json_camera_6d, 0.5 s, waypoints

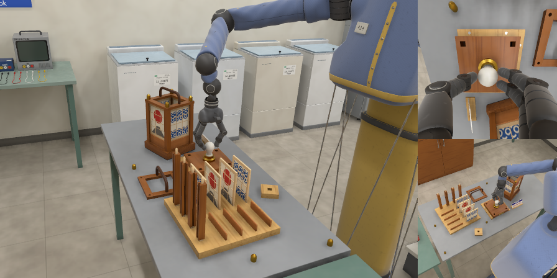R 4 20 1625, -3 91 42, -94 11 -32, 41, tips 0 -33 177, 15 31 178, -15 31 178. Base. Camera 1620, 4 -91 -42
{"arm": {"position": [0.004, 0.020, 1.625], "rotation": [0.336, 0.403, -0.852, -0.941, 0.110, -0.319], "gripper": 0.041, "thumb": [0.000, -0.033, 0.177], "index": [0.015, 0.031, 0.178], "middle": [-0.015, 0.031, 0.178]}, "base": [0.000, 0.000, 0.000]}

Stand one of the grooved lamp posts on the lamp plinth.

{"arm": {"position": [-0.002, -0.027, 1.576], "rotation": [0.533, 0.402, -0.744, -0.844, 0.193, -0.500], "gripper": 0.038, "thumb": [0.000, -0.030, 0.177], "index": [0.015, 0.030, 0.178], "middle": [-0.015, 0.028, 0.178]}, "base": [0.000, 0.000, 0.001]}
